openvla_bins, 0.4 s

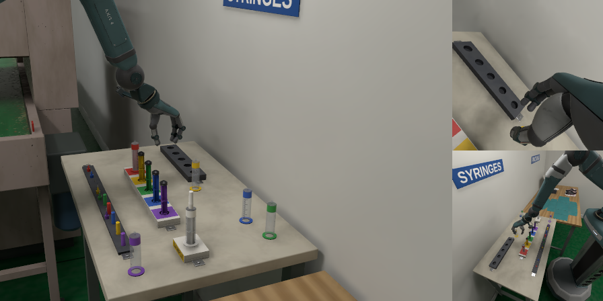R -180 -33 1389, -3 93 36, 81 -19 56, 39, tips 15 20 124, 24 74 126, 6 74 125. Base. Camera 597, 3 -94 -34

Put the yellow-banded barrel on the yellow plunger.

183 145 110 125 146 136 103 128 128 128 128 128 128 128 128 128 128 128 128
